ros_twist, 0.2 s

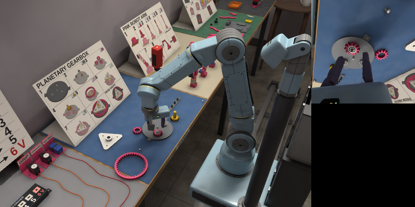R 399 156 54, 0 0 -100, 70 72 0, 47. Base. Camera -79 922 900, 40 -67 -62, -87 -50 -1

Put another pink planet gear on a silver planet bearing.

twist: {linear: {x: 0.047, y: 0.021, z: 0.003}, angular: {x: 0.00, y: 0.00, z: 1.08}}
gripper: {position: 0.054}
cmd_vel: {linear: {x: 0.000, y: 0.000}, angular: {z: 0.00}}
